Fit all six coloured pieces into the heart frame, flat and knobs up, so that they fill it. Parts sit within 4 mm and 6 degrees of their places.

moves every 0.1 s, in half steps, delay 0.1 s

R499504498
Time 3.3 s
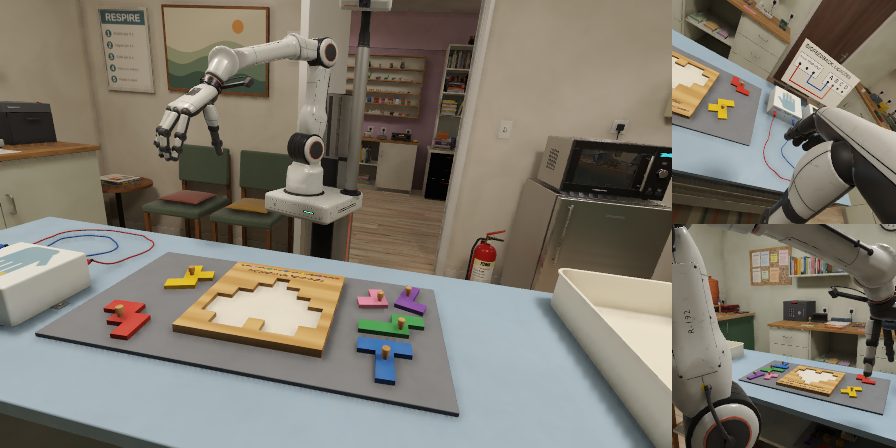C518 R401536500501600500453500412136t521485675i530648677m506649678r482650673l460647646e479450604

B502504500
B506515500
B512530500
B517542500
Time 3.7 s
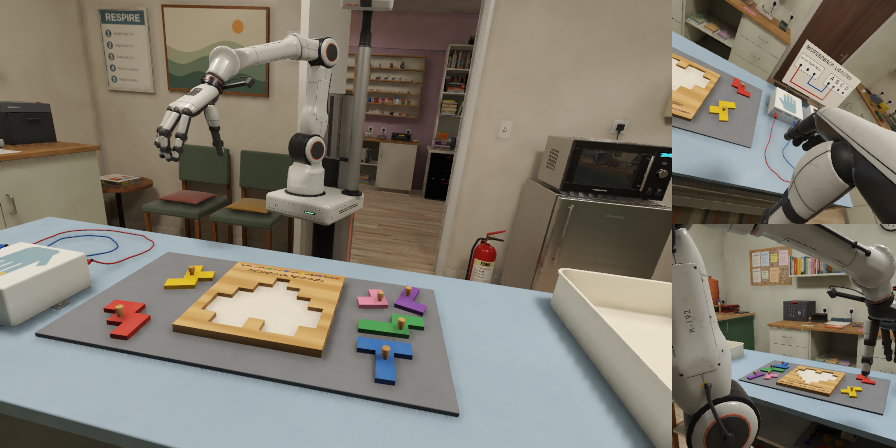C518 R404536497501600500453500412136t521484675i530648677m506649678r482650673l460647646e480450602

B520549500
B521551500
B519548500
R497502499 B516539500
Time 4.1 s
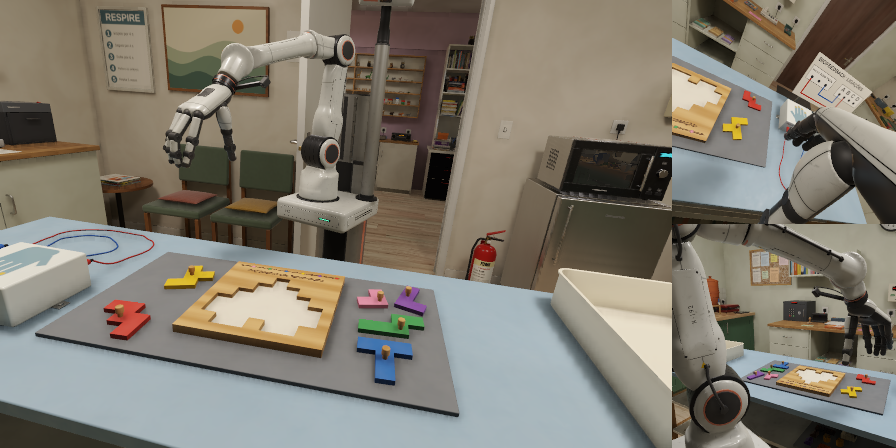C518 R421536477500600500453500412136t521484675i530648677m506649678r482650673l460647646e498450581

B511528500
B506514500
hold
hold
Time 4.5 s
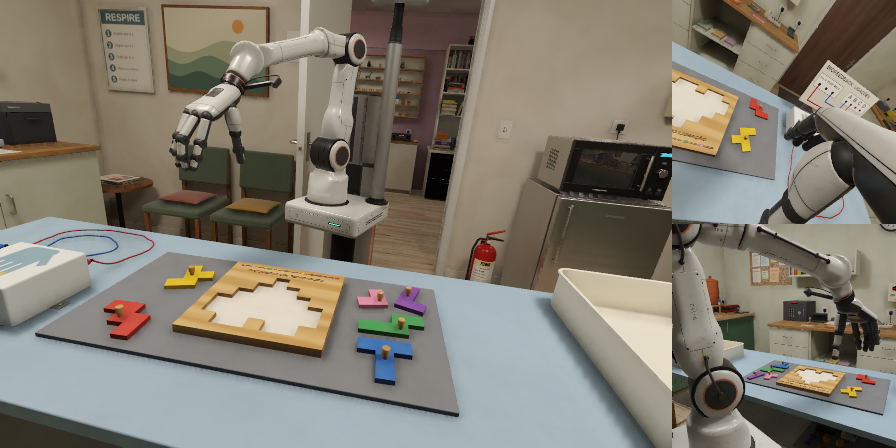C518 R426536471500600500453500412136t521484675i530648677m506649678r482650673l460647646e503450575

hold
hold
hold
hold
hold
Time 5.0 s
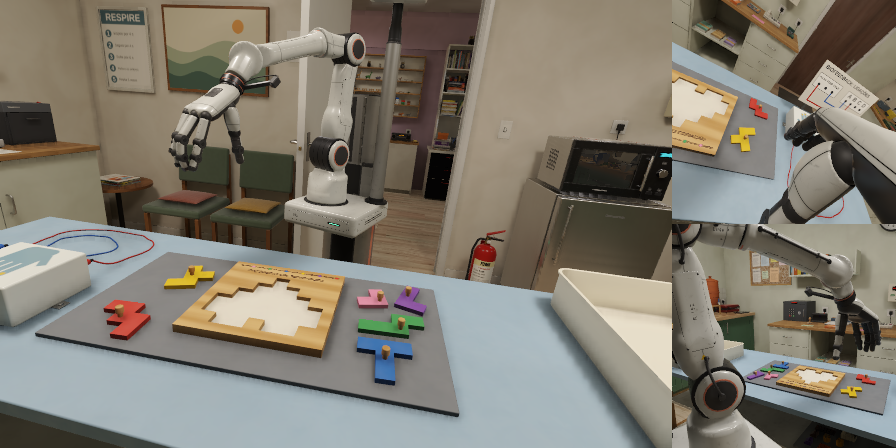C518 R426536471500600500453500412136t521484675i530648677m506649678r482650673l460647646e503450575

Ri501500500r500493501l500499500
Ri502500500m501500500r500461498l502479508
Ri503500500m503500500r502416467l507436502
Rr503418431l510412468
Rr503452426l507433435
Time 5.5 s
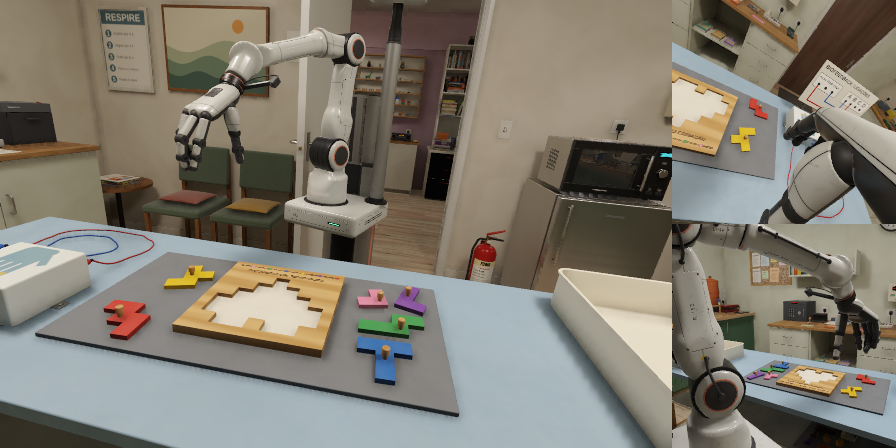C518 R426536471501600500453500412136t521485675i532648677m508649678r483583657l465602654e503450575

Ri501500500r502488459l503473440
Rl500500468
Rr500500497l501501494
R505504491500502500500t500504501i500493501m500496500r500502495l501501497
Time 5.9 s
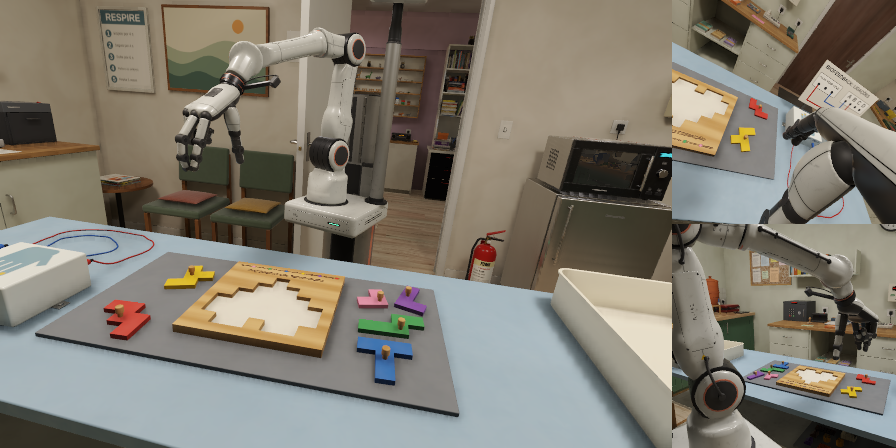C518 R426536471500600500453500412136t521484675i534648677m509649678r486555599l469555587e503450575

R521504477500510500500t500510501i500487501m500490500
R534504462500518500500t500511501i500486500m500488500
R540502456500520500500t500513500i500489500m500488500r500500499l500500499
R542504455500520500500t500512500i500489500m500488500
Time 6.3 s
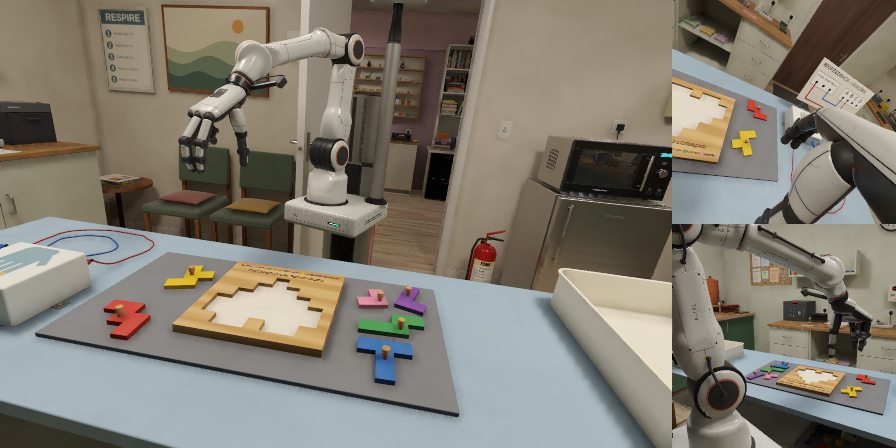C518 R431536466500600500445500416120t522495677i533634678m509638678r486557594l470556585e502450576

R545506456500522500500t500513500i500487500m500488500
R547506457500522500500t500513500i500488500m500488500
R550506454500522500500t500512500i500488500m500488500
R554508452499524498500t500511500i500488500m500488500
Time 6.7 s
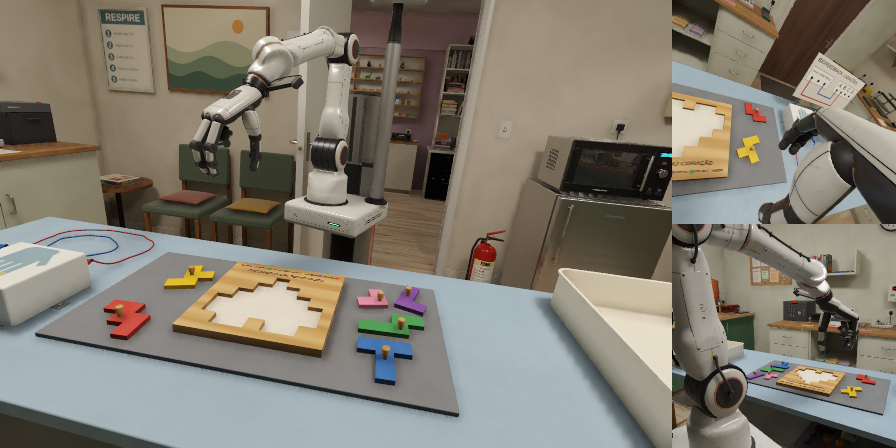C518 R442537456500600501431500428086t522513677i533617678m508622678r486557594l470556585e497450575

R563510447499528498500t500510500i500488500m500488500
R572514443499532498500t500510500i500488500m500488500
R582516437499534498500t500509500i500488500m501488500
R590520436502536499500t500509500i500488500m501488500
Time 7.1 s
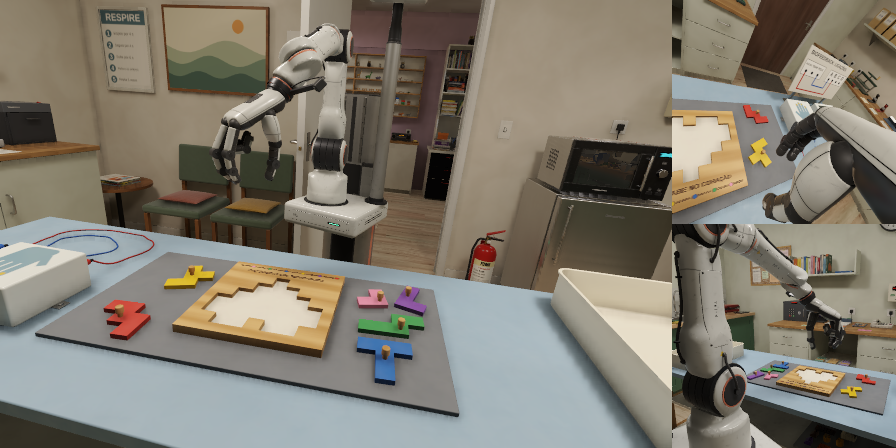C518 R456538446500600500418500443061t522523677i533604678m508608678r486557594l470556585e494449568

R595524436502538499500t500509500i500488500m500488500
R595528440501538497500t500510500i500489500m500488500
R592528446501536497500t500510500i500495500m500489500
R593532447501534497500t500510500i500496500m500495500
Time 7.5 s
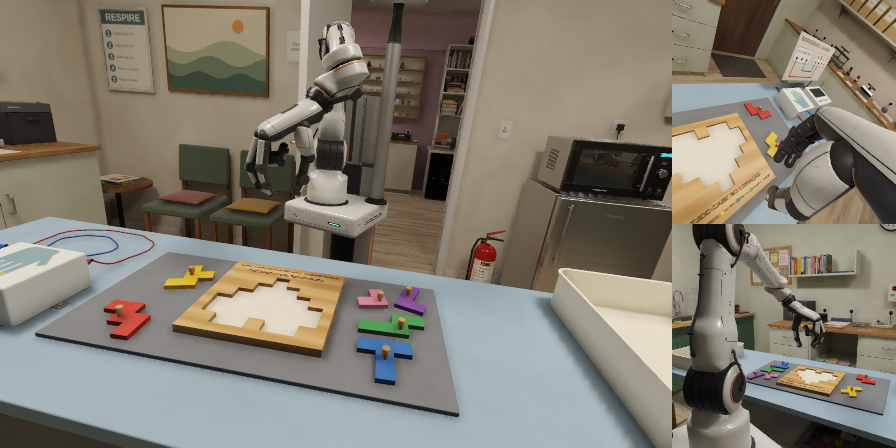C518 R479543432499600500404499473033t522536677i533588678m509591678r486557594l470556585e496452543

R590536451500532496500t500502500i500499500m500499500
R588538456500532496500t500502499i500497499m500498499r500500498l500500498
R589540458501532497500t500503500i500499500m500498500r499500500l501500500
R584544462501530497500r500500501
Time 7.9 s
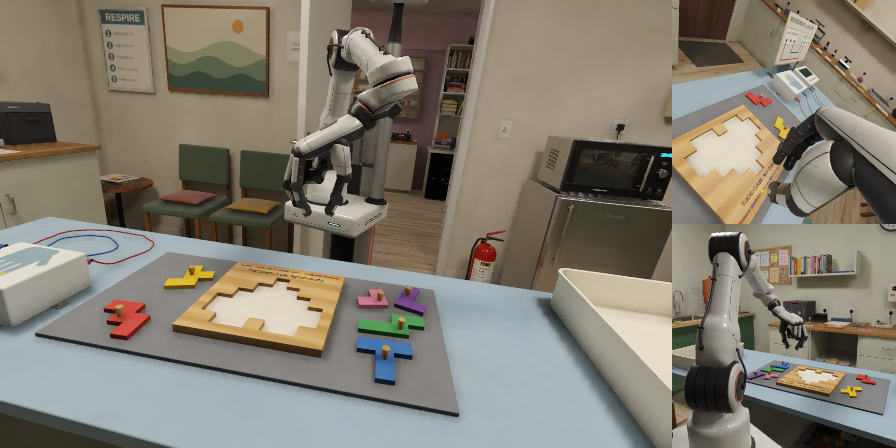C518 R496549423499600499400499494026t522540676i533586678m509589678r486557593l470556584e502458528

R581548465500528496500t500504500i500501500r500500501l500500501
R578550469500526496500t500501500i500499500m500499500
R572552471500524496500t500503499m500498499r500501497l500500497
R565554474500522496500t499500500i500501500m500499500r500501500l501500500
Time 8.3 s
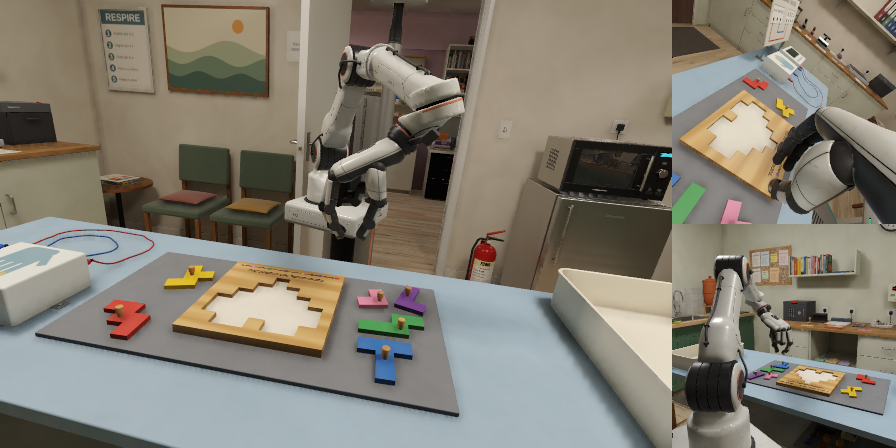C518 R516560416499600499402499518021t522544676i533586678m509587678r486557593l469556584e514473508

R556556478500518496500t499501500i500501500m500501500r500500501
R549556482501516497500
R533550487501512497500m500501500
R522544489500508496500
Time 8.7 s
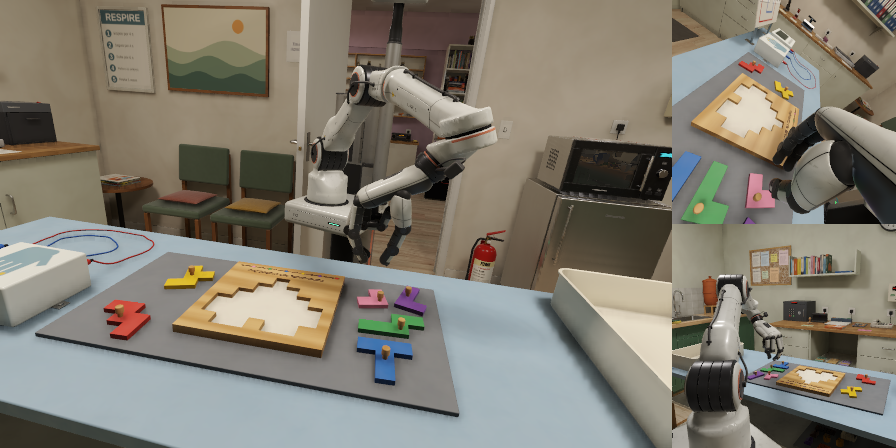C518 R527571412498600500405498530021t521545676i533587678m509588678r486557594l470556585e521485498

R512534493
R505524496
R501512497501500497500
hold
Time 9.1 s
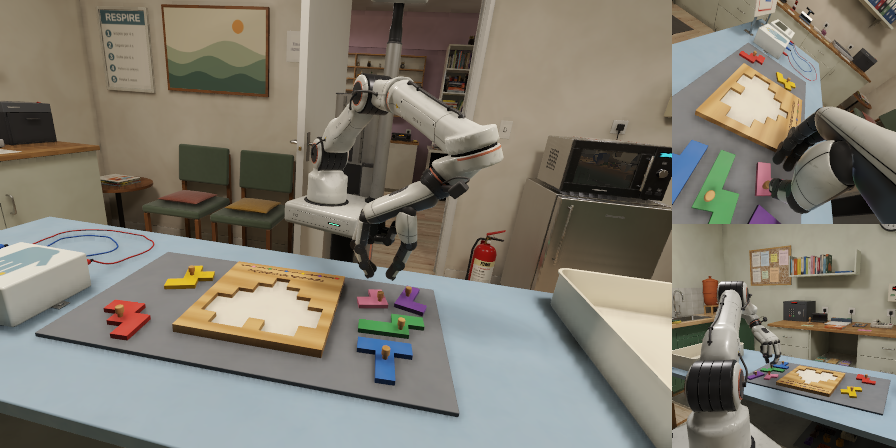C518 R530576412500600500405500532021t521545676i533587678m509588678r486557594l470556585e522488497

hold
hold
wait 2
R497504497
hold
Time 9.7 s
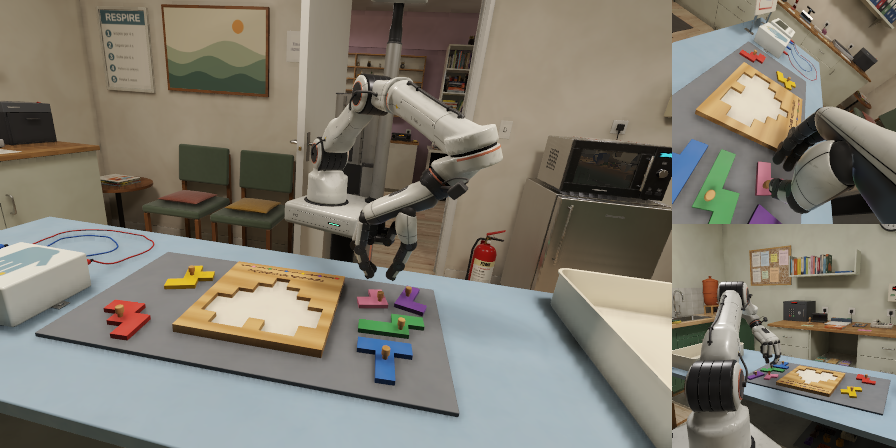C518 R530576412500600500405500532021t521545676i533587678m509588678r486557594l470556585e522488497

R497502497
hold
hold
R506508504
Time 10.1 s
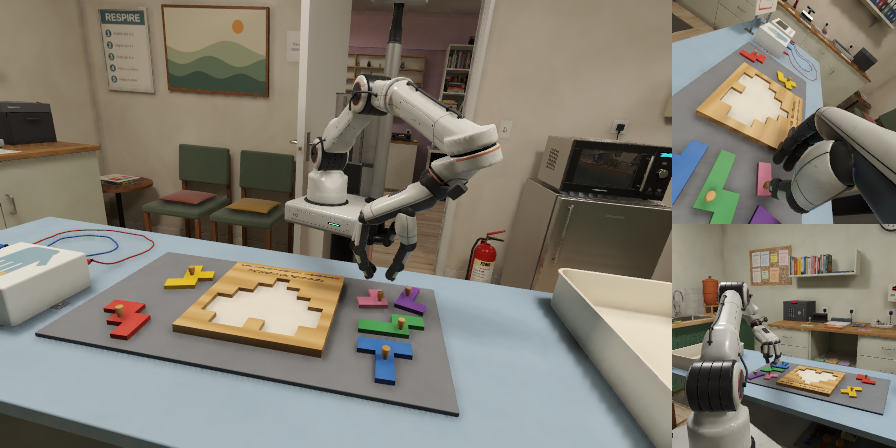C518 R529576412500600500405500532021t521545676i533587678m509588678r486557594l470556585e522489496

R515516509
R512532508
R503546503
R497552499
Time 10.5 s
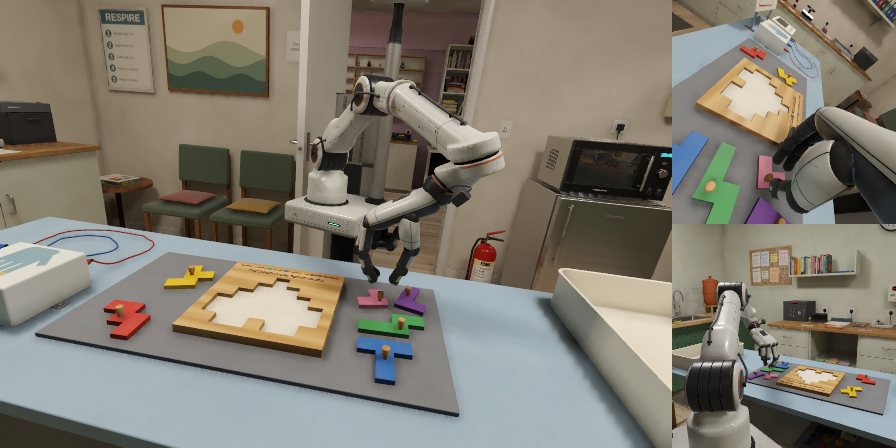C518 R532580413500600500405500532021t521545676i533587678m509588678r486557594l470556585e523489497

R499544498
R499534498
R497524499
R497512499
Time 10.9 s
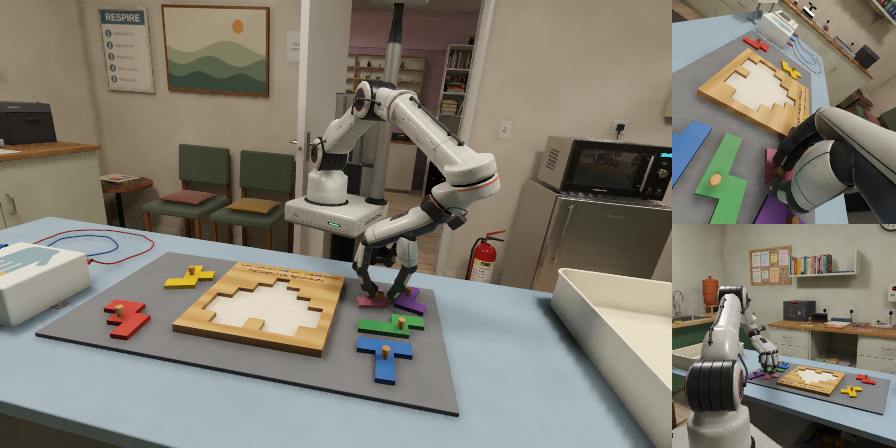C518 R532589413500600500405500532021t521545676i533587678m509588678r486557594l470556585e524492495

R497506499
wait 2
Rt500504500i500495500m500495500
hold
Rt500504500i500495500m500495500
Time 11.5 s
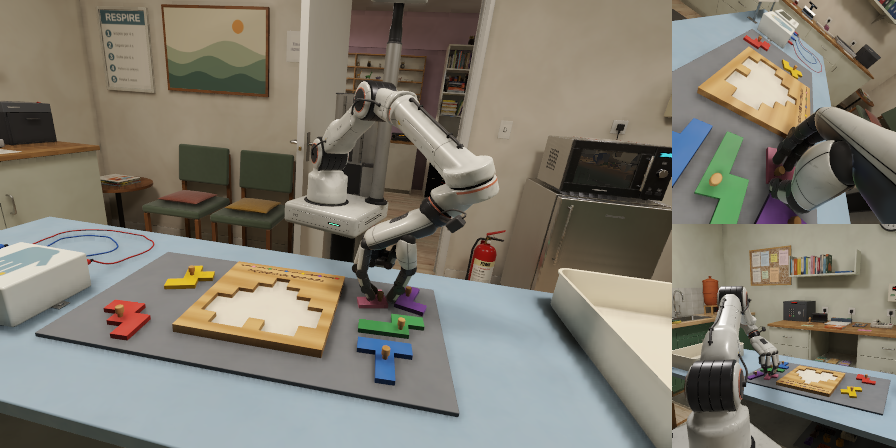C518 R532590413500600500405500532019t521546676i534586678m509587678r486557594l470556585e524492495

Rt500504500i500494500m500495500
Ri500495500m500495500
Rt500504500i500494500m500495500
Rt500499500i500499499m500495500
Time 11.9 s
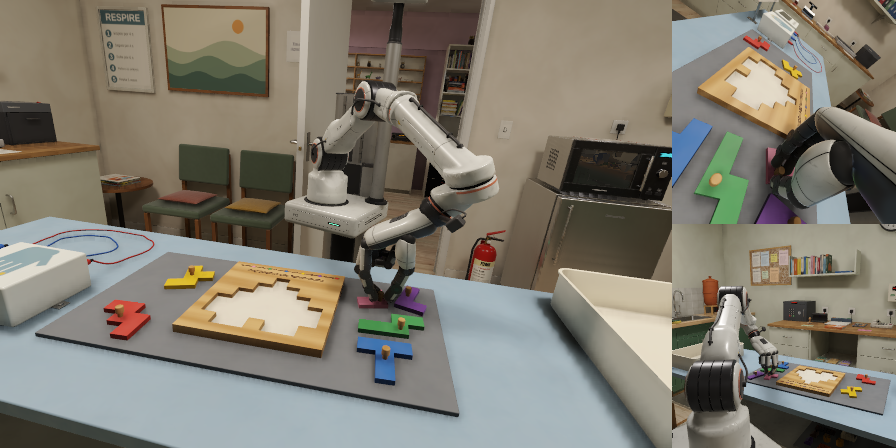C518 R532589413500600500405500532007t521551677i534580679m509579678r486557594l470556585e524492495

Rt500501500i500497499m500499500
Rt501504499i499497499m500499499r500500498l500500498
Rr500500496l500500496
R497496499i499497499r500500496
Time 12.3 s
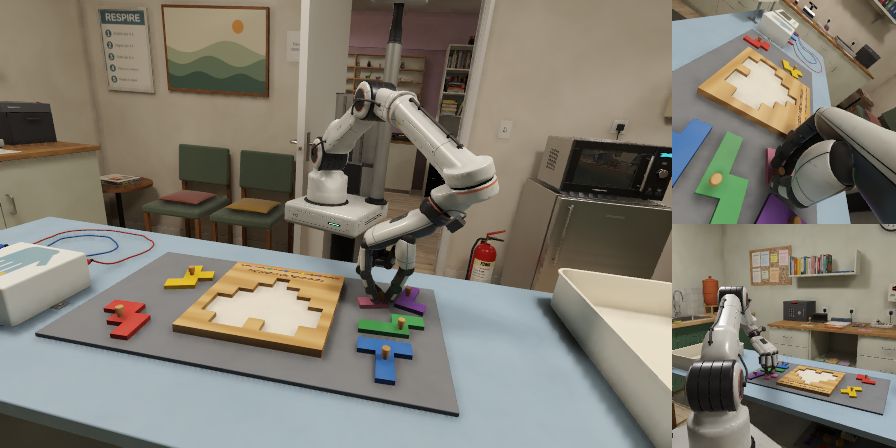C518 R532589413500600500405500532005t521551677i534578678m509577678r486557594l470556584e524492495

R497484499t500505499r500500496l500501496
R495468498r500501496
R491454495l500501498
R468454489500488500500
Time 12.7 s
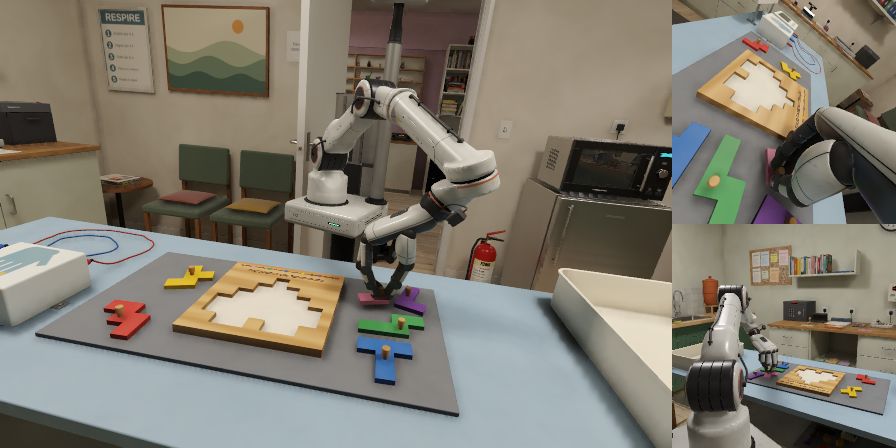C518 R532586413500600500405500532004t521552677i534578678m509577678r486557588l470557579e523491496

R432462482500468500500
R405476478500454500500
R393488474498448501500
R390498473499446503500
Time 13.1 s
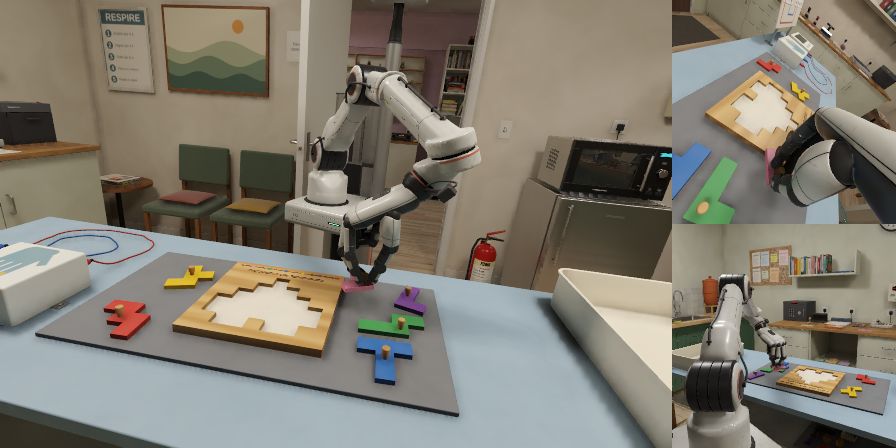C518 R519577410500600500401500512004t521552677i534578678m509577678r486558587l469557579e517481501

R385500471499444503500
R380502471496442501500
R376502470496440501500
R377500472496440501500
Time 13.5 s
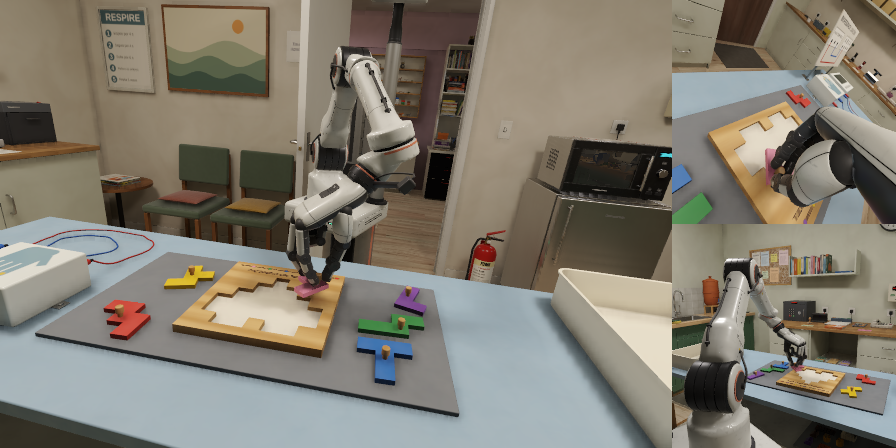C518 R495577404500600501405500470004t521552677i534578678m509577678r486558587l469557579e504470508

R380500471496442501500
R383502472496444501500
R394504474496448501500
R414512479496460501500
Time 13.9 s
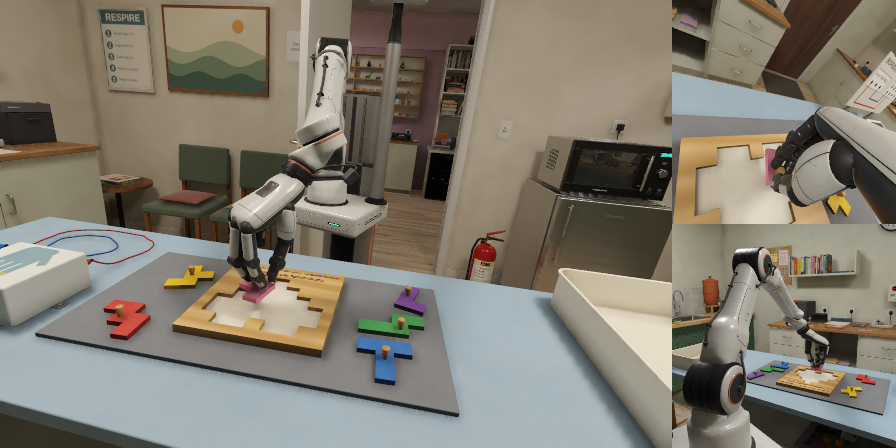C518 R470577398500600501427501432004t521552677i534578678m509577678r486558587l469557579e492466513

R440526485496478501500
R468534491496492501500
R488530496
R497520497
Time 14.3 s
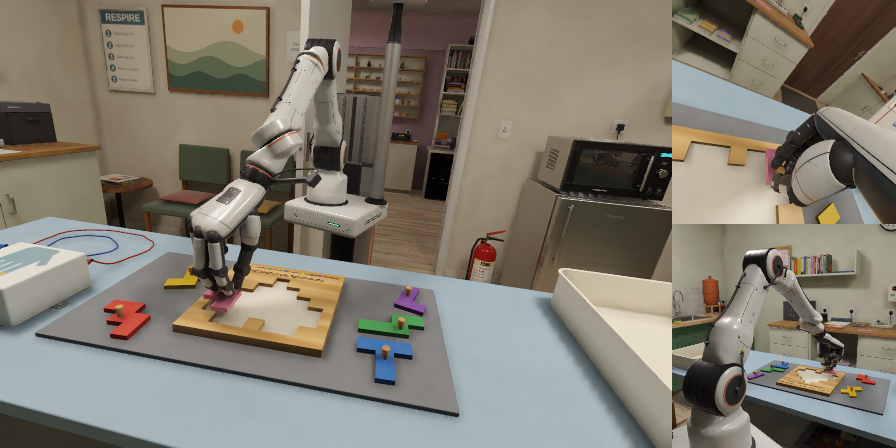C518 R457582394499600500442499418004t521552677i534578678m509577678r486558587l469557579e484467511

hold
Rt502504499r499501499l501500499
hold
hold
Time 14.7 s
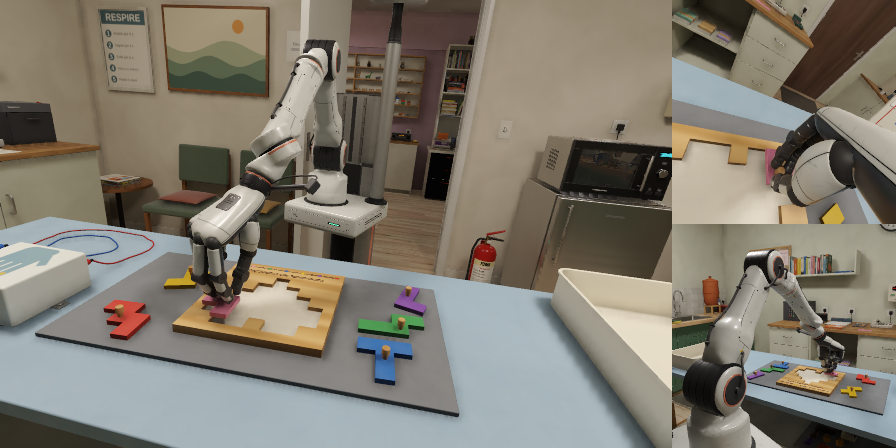C518 R457583394499600499442499419004t521552677i534578678m509577678r486558587l469557578e484468511

R499508496499502498500
R500514496499504498500
R499516498
R499514498
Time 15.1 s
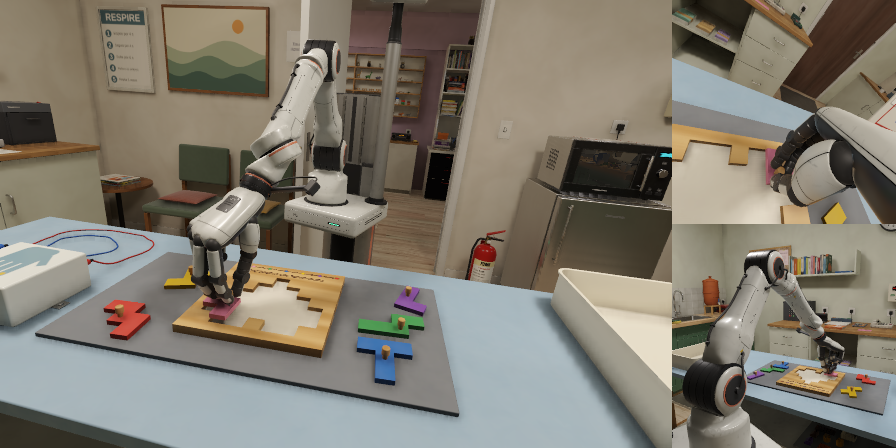C518 R457585394500600499441499420004t521552677i534578678m509577678r486558586l470557578e485468510

R497512497
R497512497
R494510496
R494508496
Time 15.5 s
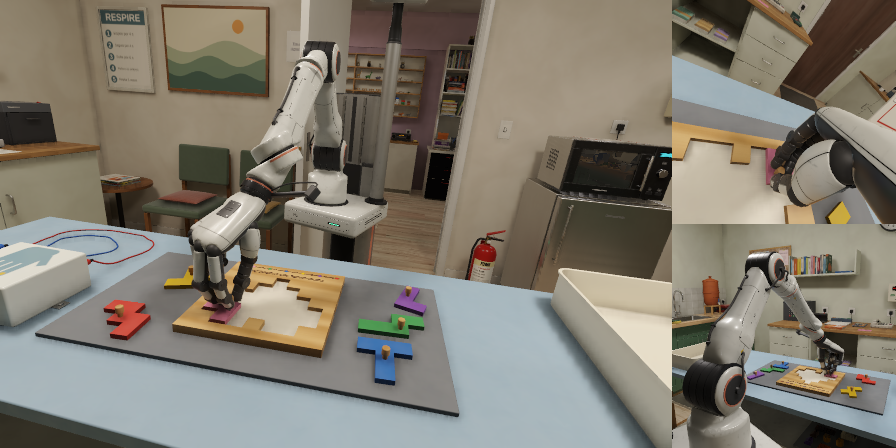C518 R457587394500600499440499420004t521552677i534578678m509577678r486558586l470557578e484469509

R494508496
R495508498
hold
hold
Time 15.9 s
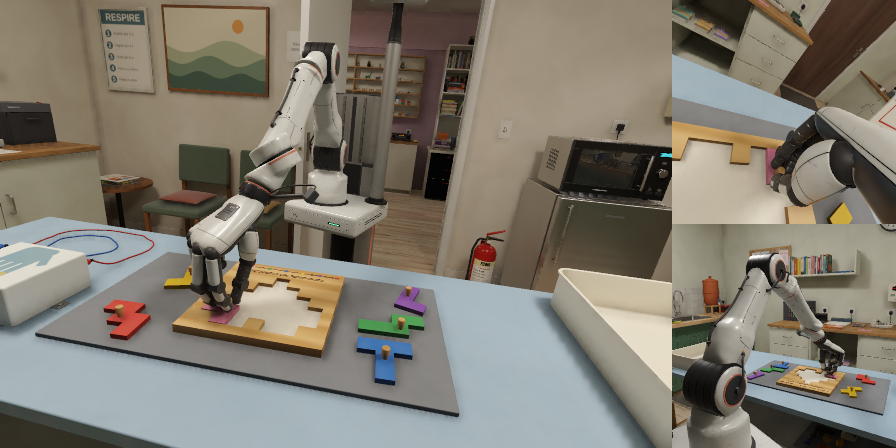C518 R456588393500600499440499420004t522552677i534578678m509577678r486558586l470557578e484470509

R497504497t500502499i500499500
R497502497t499500500i499500500m500500501
Rt500499500i500501500m500501500
R497500499t500499500i500502500m500502500
Rt501498500i500503500m500503500
R497498499t500497500i500503500m500504500
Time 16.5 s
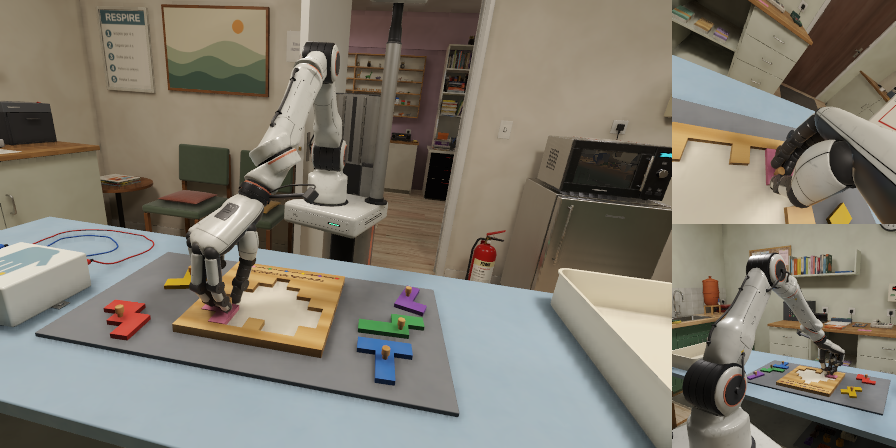C518 R456587393500600499440499420008t521550677i534580678m509579678r486558586l470557578e484470509

R497488499t500494500i500508500m500508500r500500503l500499502
R499476498t500496500i500506500m500507500r500498504l501498504
R509466501500502500500t500498500r500498504
R526464507r500500503l501499503
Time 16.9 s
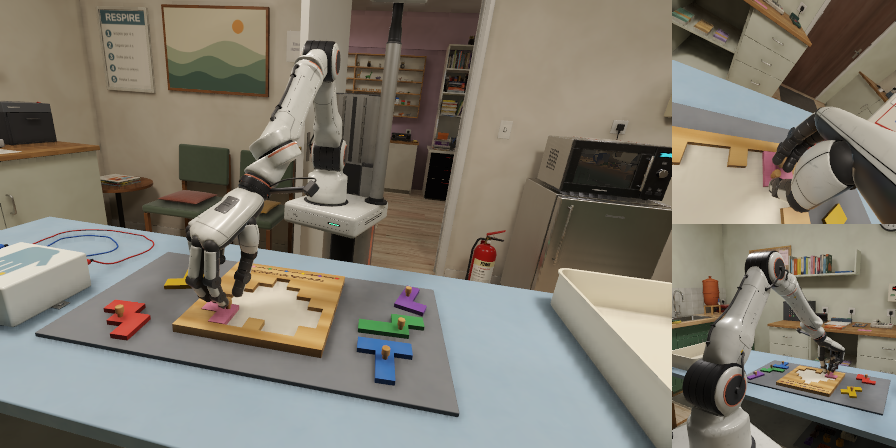C518 R457582394500600498440498420020t521545677i534587678m509587678r486557590l470555581e485468511

R558474515500506500500r500500503l500500502
R588492525502512499500r500500503l500500502
R604502529502514499500r500500502l500500502
R611504531502512499500
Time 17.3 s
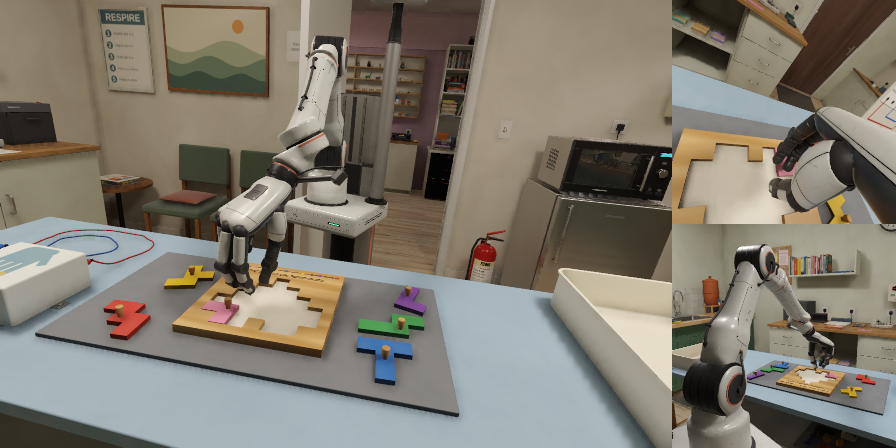C518 R474578399499600498434498425021t521545677i534587678m509587678r486557593l469555584e492464516

R611504531504512499500
R611504531504514499500
R614504532504514499500
R611506531504512499500
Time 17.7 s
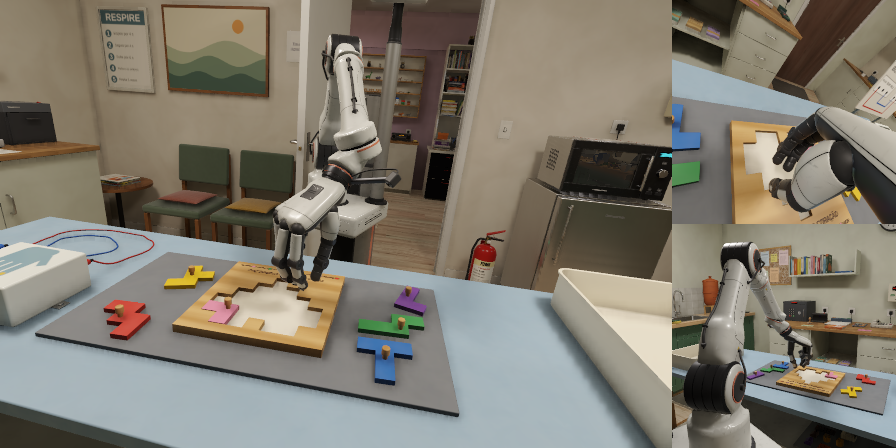C518 R495578405499600498428498431021t521545677i534587678m509587678r486557594l469555584e499462518

R611506531503512497500
R611506531503514497500
R612504532504514499500
R612504532504512499500
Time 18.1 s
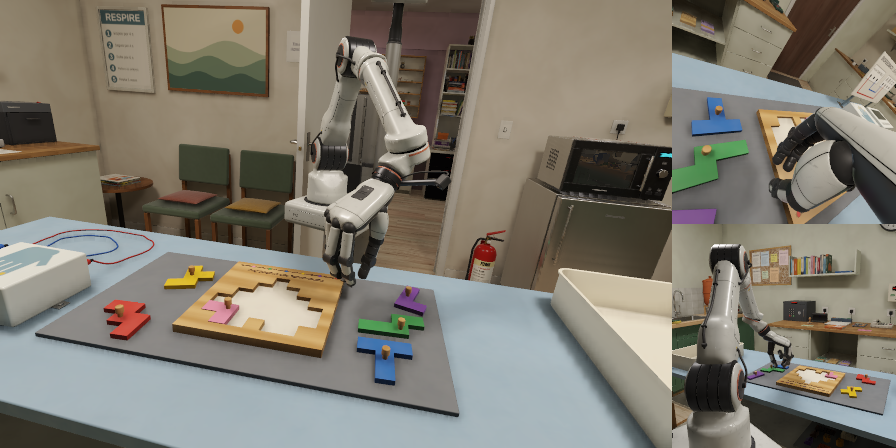C518 R520578412500600499421499439021t521545677i534587678m509587678r486557594l469555584e509463519

R607504530503512497500
R597506526503512497500
R580512522504508499500
R559520517504506499500
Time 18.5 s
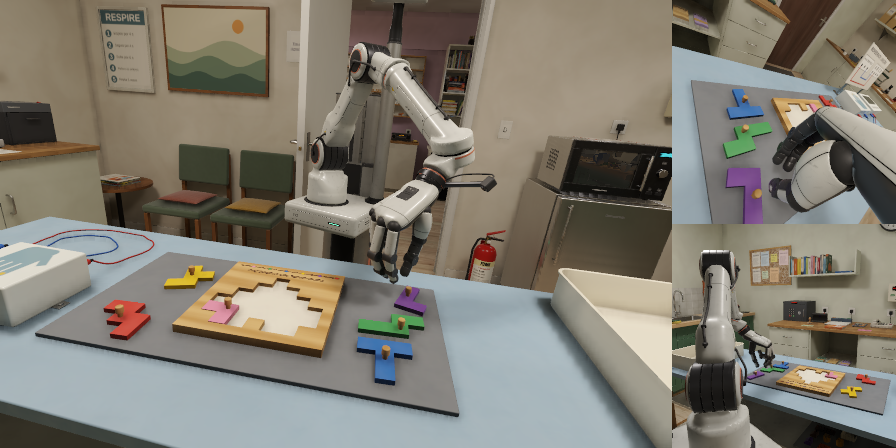C518 R542579419500600499416499446021t521545677i534587678m509587678r486557594l469555584e519466519

R532524509
R512522502
R499514498
hold
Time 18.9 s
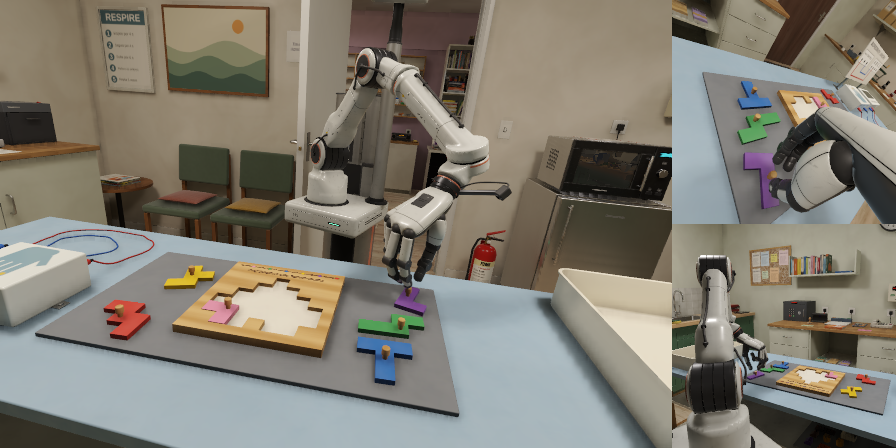C518 R548583421500600500414500448021t521545677i534587678m509587678r486557594l469555584e524469517

hold
hold
R497512499
R496520500
R496526500
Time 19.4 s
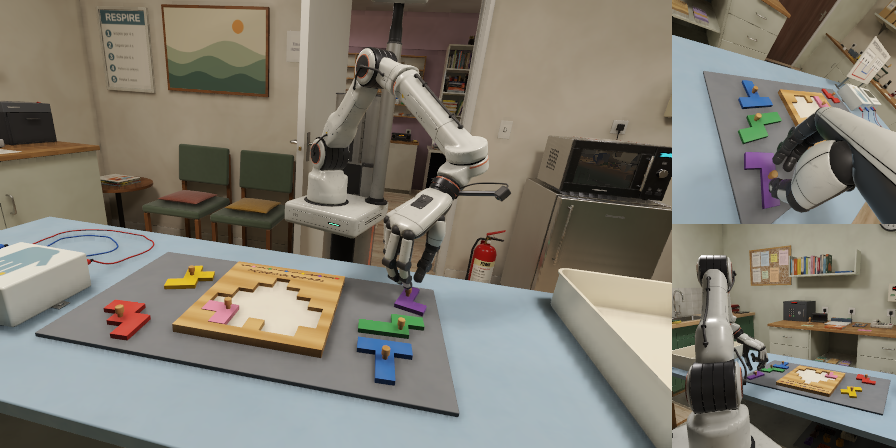C518 R548584421500600500415500448021t521545677i534587678m509587678r486557594l469555584e524470516

R497526499
R497522499
R497518499
hold
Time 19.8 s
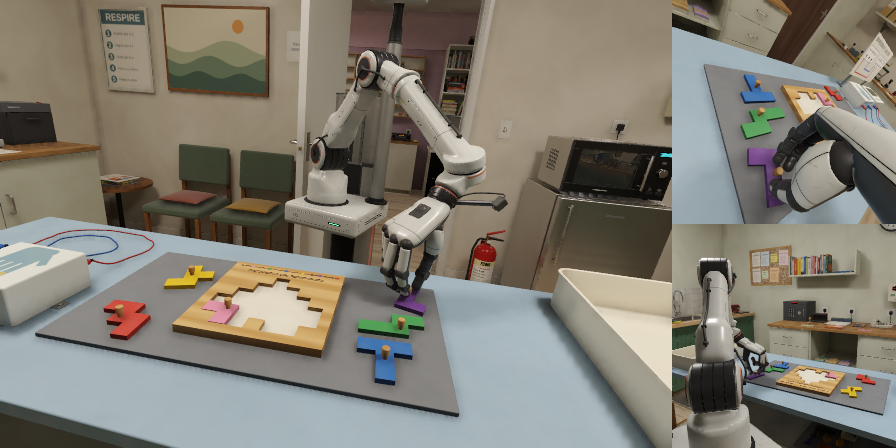C518 R548589421500600501415500448021t521545677i534587678m509587678r486557594l469555584e525471515

hold
R498502501
hold
hold
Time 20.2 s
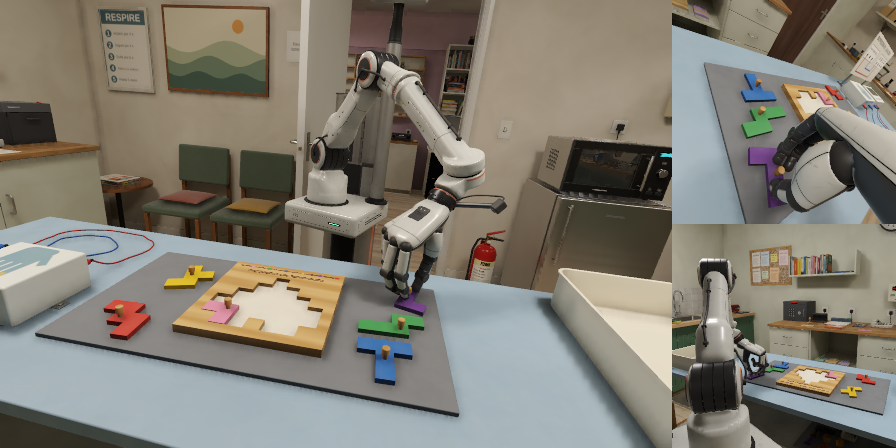C518 R548590421500600501415500448020t521545677i534587678m509587678r486557594l469555584e525471515

hold
Rt500506500i500494500m500495500
hold
Rt500506500i500494500m500495500
Rt500506500i500493500m500495500
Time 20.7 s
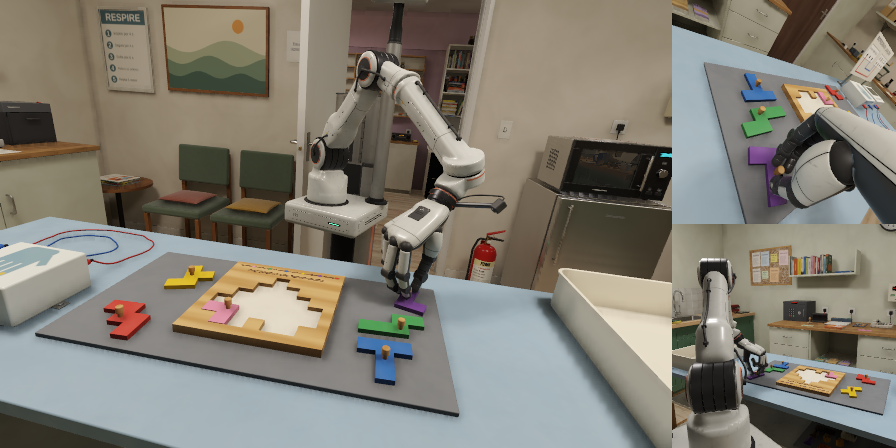C518 R548589421500600501415500448010t521551677i534581679m509582678r486557594l469555584e525471515

Rt500505500i500494500m500495500
Rt500501500i500499499m500495500
Rt500500499m500494500
R497504499t501506498i499494498m500499499
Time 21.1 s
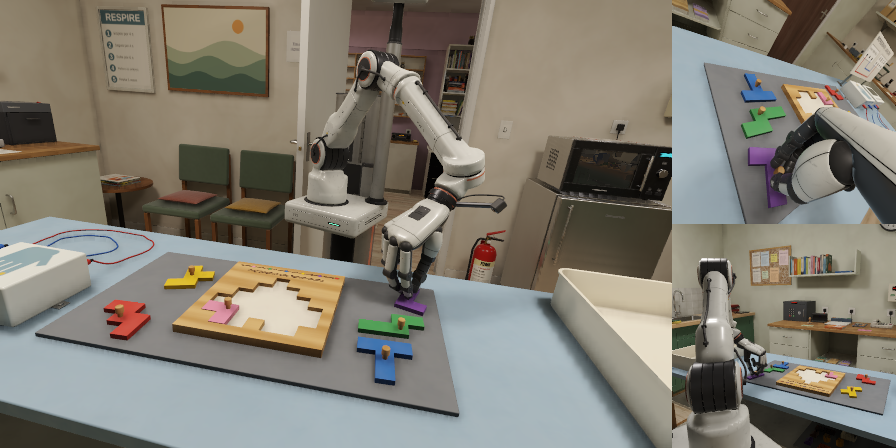C518 R548589421500600500415500448005t521552677i534580678m509577678r486557594l469555584e525471515

Rt501507498i499493499r500501497l501501497
Rr500500496l501501496
R497496499r500500496
R497484499r500500496l500501497
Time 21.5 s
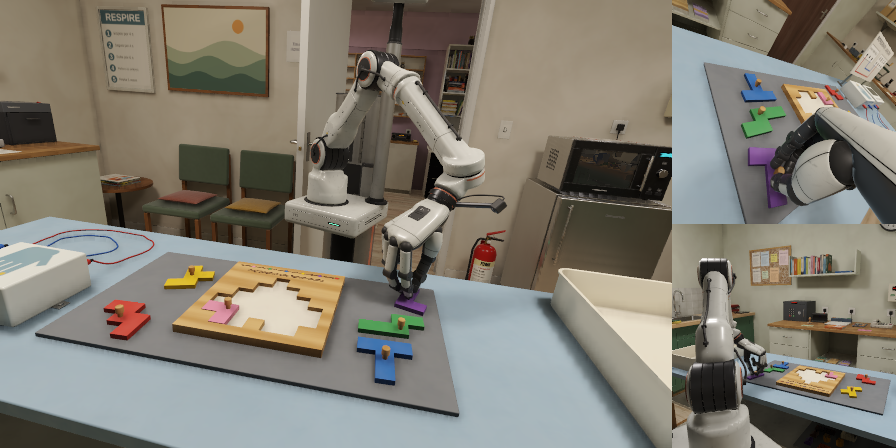C518 R548589421500600501415500448004t521553677i534578679m509577677r486557590l470556581e525471515

R495468498
R490456497500498500500
R472454490500482500500r500501498l501500499
R442460480499456498500
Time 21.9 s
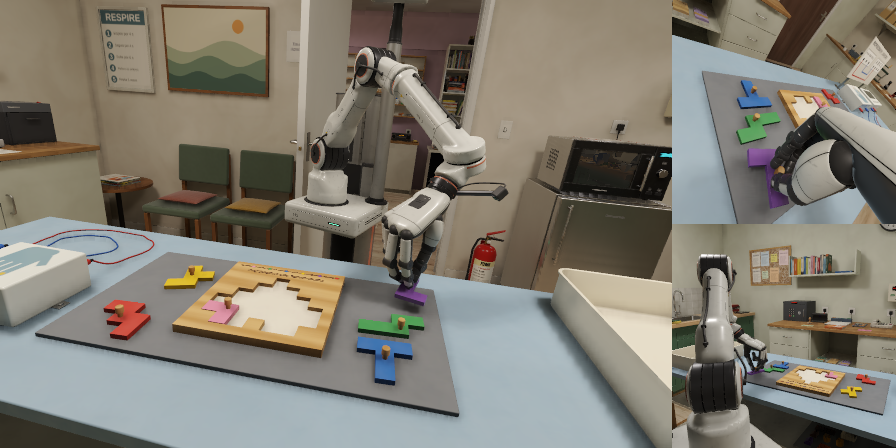C518 R545580420500600500418500443003t521553677i534578679m509577677r486558587l469557579e521467519

R422476473499442498500
R418488473499438498500
R420498474499438498500
R420500474497438499500
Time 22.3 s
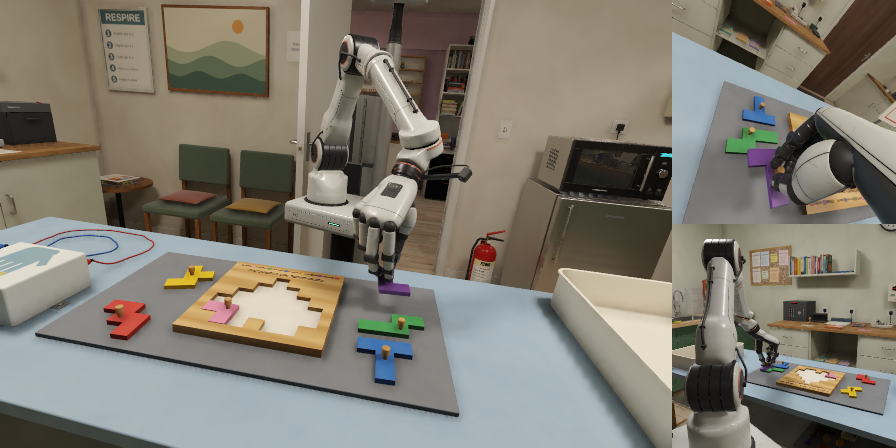C518 R529577415501600502451502413003t521553677i534578679m509577677r486558586l470557578e508459526

R428502475497446499500
R438502480497454499500
R452500483497464499500
R460500486497474499500
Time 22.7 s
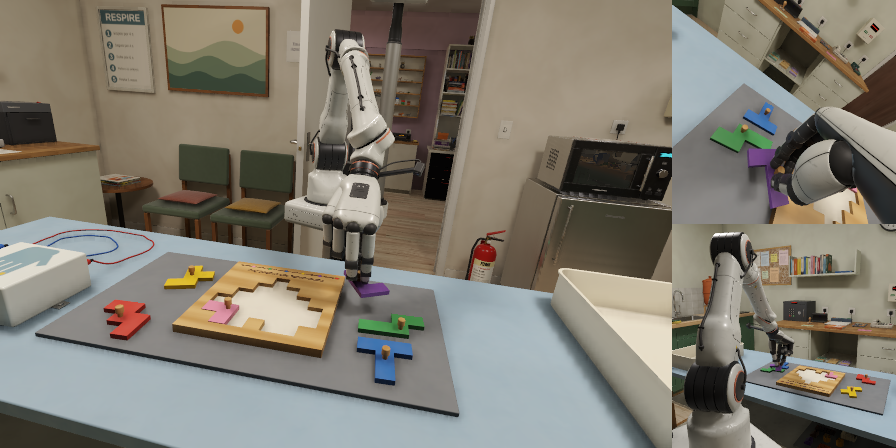C518 R517577410500600501485501401003t521553677i534578679m509577677r486558586l470557578e500458527

R467500487497478499500
R470502490499480498500
R473502492499482498500
R473502492499484498500
